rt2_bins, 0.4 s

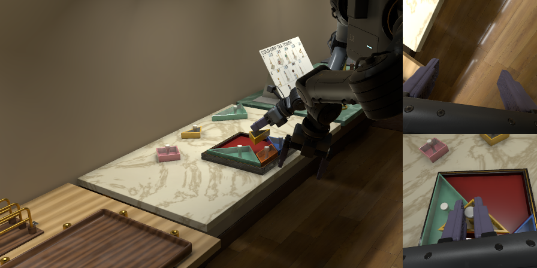R 314 -402 122, 69 -39 -60, -49 -87 0, 17. L 280 133 199, 15 -35 -93, -92 30 -26, 94. Base. Camera 591 1323 770, -4 -93 -36, -100 6 -4

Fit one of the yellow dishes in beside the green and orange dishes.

0 124 127 112 127 128 124 254 128 128 128 128 128 128 0 128 128 128
